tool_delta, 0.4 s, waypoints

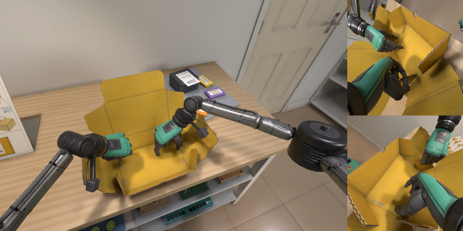R -7 586 380, 3 100 0, -93 2 -37, 44, tips 18 3 124, 15 81 126, 7 44 74, -9 40 66, -21 39 59. L -176 561 336, -28 91 29, -90 -14 -41, 0, tips 18 -36 106, 20 -50 107, 7 -45 62, -10 -43 56, -22 -42 51. Base. Camera 614, 2 72 70, 100 -3 0

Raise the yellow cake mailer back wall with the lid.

R499498409501500499505t497500500i500509499m500500500r500500499l500499499 L502502506499501500501t501481488i504518486m500500500r500501500l500500500 B500500500
